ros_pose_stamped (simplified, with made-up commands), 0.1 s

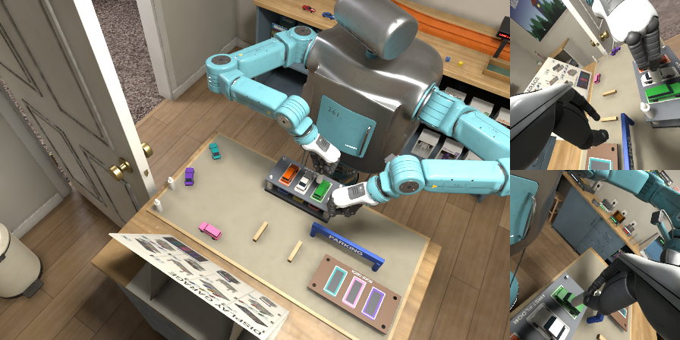R 376 54 1042, 0 3 -100, -18 98 3, 0, tips 16 36 124, 17 57 125, 6 44 66. L 471 169 1049, 0 1 -100, -62 79 0, 11, tips 15 -29 124, 15 -65 126, 7 -43 74. Base. Camera 1010 279 1910, -48 -35 -81, -62 79 2
right_pose: {position: {x: 0.3756, y: 0.0544, z: 1.0424}, orientation: {x: -0.093, y: 0.996, z: 0.015, w: 0.001}}
right_gripper: {position: 0.0000}
right_thumb: {thumb_x: 0.0157, thumb_y: 0.0362, thumb_z: 0.1239}
right_index: {index_x: 0.0166, index_y: 0.0565, index_z: 0.1250}
right_middle: {middle_x: 0.0063, middle_y: 0.0438, middle_z: 0.0663}
left_pose: {position: {x: 0.4708, y: 0.1686, z: 1.0493}, orientation: {x: -0.327, y: 0.945, z: 0.003, w: 0.002}}
left_gripper: {position: 0.0106}
left_thumb: {thumb_x: 0.0150, thumb_y: -0.0285, thumb_z: 0.1241}
left_index: {index_x: 0.0153, index_y: -0.0649, index_z: 0.1256}
left_middle: {middle_x: 0.0066, middle_y: -0.0435, middle_z: 0.0737}
base: {forward: 0.0000, left: 0.0000, turn_left: 0.000}

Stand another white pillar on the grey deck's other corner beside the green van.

right_pose: {position: {x: 0.3415, y: 0.0887, z: 1.0404}, orientation: {x: -0.149, y: 0.989, z: 0.020, w: 0.000}}
right_thumb: {thumb_x: 0.0155, thumb_y: 0.0402, thumb_z: 0.1226}
right_index: {index_x: 0.0170, index_y: 0.0531, index_z: 0.1240}
right_middle: {middle_x: 0.0062, middle_y: 0.0438, middle_z: 0.0661}
left_pose: {position: {x: 0.4707, y: 0.1686, z: 1.0496}, orientation: {x: -0.327, y: 0.945, z: 0.003, w: 0.002}}
left_gripper: {position: 0.0108}
left_thumb: {thumb_x: 0.0152, thumb_y: -0.0284, thumb_z: 0.1249}
left_index: {index_x: 0.0153, index_y: -0.0653, index_z: 0.1257}
left_middle: {middle_x: 0.0066, middle_y: -0.0436, middle_z: 0.0734}
base: {forward: 0.0001, left: -0.0001, turn_left: 0.000}
